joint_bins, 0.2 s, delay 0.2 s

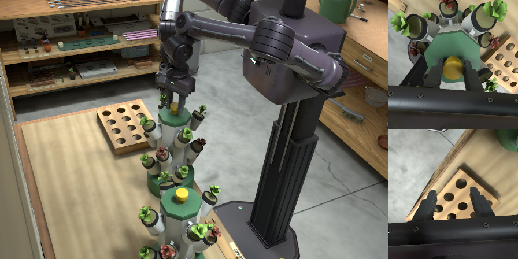R joints 118 61 -132 130 -69 0 -159, 357 -252 221, 0 1 -100, 74 68 1, 55. L joints 123 8 -110 97 -72 30 28, 441 -20 360, 0 0 -100, 49 -87 0, 33. Torso joints 844. Base. Camera 951 952 1138, -41 -67 -62, -88 46 8

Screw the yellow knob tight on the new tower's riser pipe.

128 128 128 128 128 128 128 129 135 126 119 130 139 133 56 55 128 128 128 128
